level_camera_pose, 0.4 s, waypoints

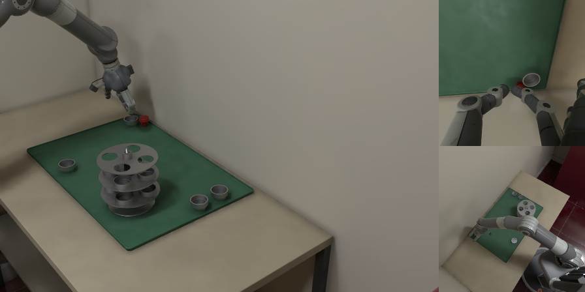R -329 888 1857, 22 96 16, -51 -2 86, 3, tips 0 -18 175, 30 125 157, 0 8 178, -30 124 157. Base. Camera 999, 0 49 87, 100 0 0
R418722714522596516449498586003t500500500i500500500m500500500r500500500 B500500500

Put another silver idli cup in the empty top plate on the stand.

R417723716522596516449498586042t500481501m500526500r500501499
